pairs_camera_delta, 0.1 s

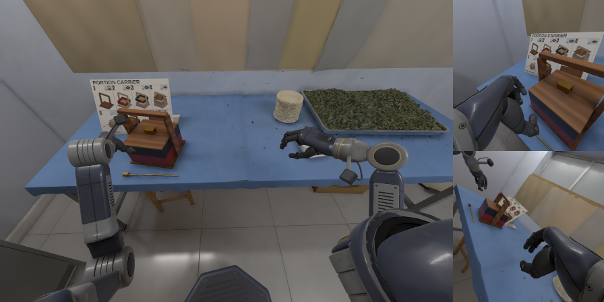R 211 -3 544, -39 31 87, -62 -79 0, 26, tips 15 27 124, 23 67 125, 6 67 125, -10 40 66, -22 39 60. L -386 -20 615, 14 21 97, 84 49 -23, 30, tips 16 -14 110, 16 -76 108, 6 -43 74, -10 -40 66, -22 -39 60. Base. Head -12 47. Camera 1381, 0 -68 -73

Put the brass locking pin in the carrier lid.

R: position x=+0 y=+0 z=+0 rotation rx=+0.0 ry=+0.1 rz=+0.0 grip=+1 thumb thumb_x=+0 thumb_y=-1 thumb_z=+0 index index_x=+0 index_y=+0 index_z=+0 middle middle_x=+0 middle_y=+0 middle_z=+0 ring ring_x=+0 ring_y=+0 ring_z=+0 little little_x=+0 little_y=+0 little_z=+0 | L: position x=-4 y=+9 z=+2 rotation rx=-2.0 ry=+2.5 rz=+8.6 grip=-15 thumb thumb_x=+1 thumb_y=-11 thumb_z=-4 index index_x=+2 index_y=+11 index_z=+0 middle middle_x=+0 middle_y=+0 middle_z=+0 little little_x=+0 little_y=+0 little_z=-1 | base forward=+0 left=+0 turn_left=+0.0
